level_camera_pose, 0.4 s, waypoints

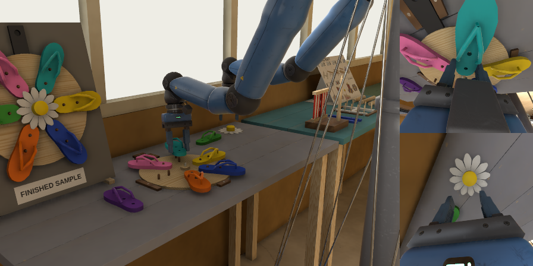R 124 389 1668, -1 100 3, 100 1 7, 60. L -74 406 1275, 6 98 -20, 95 0 31, 47. Base. Camera 461, 0 27 96, 100 1 0
R531597667499600503600501507060 L481602569506598480595500531047 B500500500

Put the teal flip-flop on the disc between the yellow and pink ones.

R534598676500600499591500541060 L481602569506598480595500531043
